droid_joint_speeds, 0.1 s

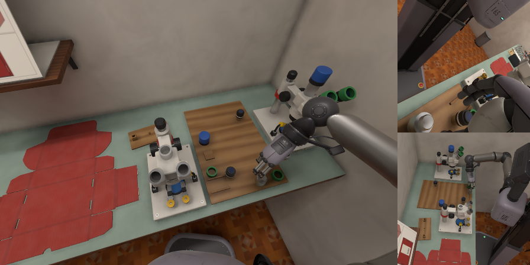R joints 87 74 95 116 -53 -88 -84, 344 -179 129, 0 1 -100, -59 81 0, 48, tips 13 9 104, 20 70 105, 6 70 105, -9 34 55. Torso joints 724. Base. Camera 123 4 587, 59 5 -81, 8 -100 0

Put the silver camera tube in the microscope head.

[-0.11, -0.10, -0.16, -0.06, -0.17, -0.06, -0.42, 0.40, 0.000, 0.000, 0.000, 0.000, 0.000, 0.000, 0.000, 0.000, 0.000, 0.000, 0.000, 0.000, 0.000, 0.000, 0.000, 0.00]
